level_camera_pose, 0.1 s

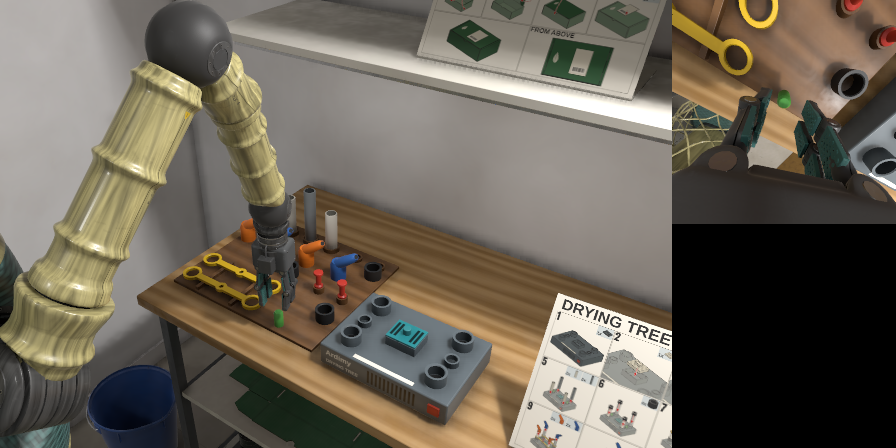R -134 892 1101, 1 100 -1, 95 -1 -32, 42. Camera 988, 0 54 84, 100 0 0
R467723525501600499595499468042

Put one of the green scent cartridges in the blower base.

R466726526500600500595500468042
